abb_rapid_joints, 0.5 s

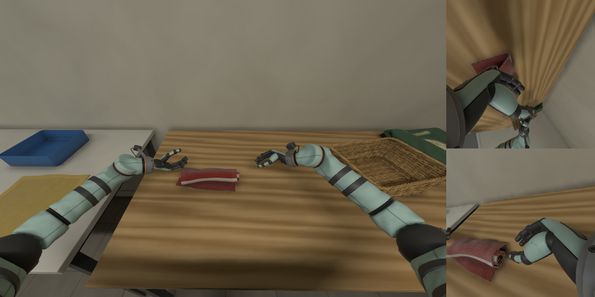R joints 50 49 -33 82 -105 55 -146, 614 -150 101, -12 85 -52, 97 -2 -26, 23, tips 12 21 105, 18 57 105, 3 57 106. L joints 46 50 -35 77 -70 48 -79, 639 172 122, 47 -82 31, -11 29 95, 38, tips 13 -14 105, 18 -65 105, 3 -64 105. Torso joints 211. Base. Head 0 30. Camera 172 0 543, 77 0 -64, 0 -100 0
T_ROB_R: MoveAbsJ [50.3,49.2,-33.4,82.5,-105.3,54.6,-146.5], vmax, fine, tool0;
T_ROB_R: g_MoveTo 23.2;
T_ROB_R: Set_thumb [12.2,21.4,104.7];
T_ROB_R: Set_index [18.0,57.4,105.4];
T_ROB_R: Set_middle [3.4,57.0,105.6];
T_ROB_L: MoveAbsJ [46.4,50.4,-34.8,77.3,-69.8,48.2,-79.0], vmax, fine, tool0;
T_ROB_L: g_MoveTo 38.3;
T_ROB_L: Set_thumb [12.8,-13.7,104.8];
T_ROB_L: Set_index [17.9,-64.8,105.2];
T_ROB_L: Set_middle [3.3,-64.4,105.3];
Set_torso [211.1];
Set_base [0.0,0.0,0.0];
Set_head [-0.1,29.9];

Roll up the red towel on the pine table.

T_ROB_R: MoveAbsJ [49.7,48.5,-32.3,82.4,-106.4,55.6,-146.9], vmax, fine, tool0;
T_ROB_R: g_MoveTo 24.1;
T_ROB_R: Set_thumb [12.2,20.5,105.0];
T_ROB_R: Set_index [18.0,57.5,105.4];
T_ROB_R: Set_middle [3.4,57.2,105.7];
T_ROB_L: MoveAbsJ [51.0,54.9,-45.4,78.6,-49.3,42.4,-18.6], vmax, fine, tool0;
T_ROB_L: g_MoveTo 38.9;
T_ROB_L: Set_thumb [13.0,-13.3,104.7];
T_ROB_L: Set_index [18.0,-64.4,105.2];
T_ROB_L: Set_middle [3.3,-64.5,105.3];
Set_base [-0.1,0.0,0.0];
Set_head [-0.1,30.1];
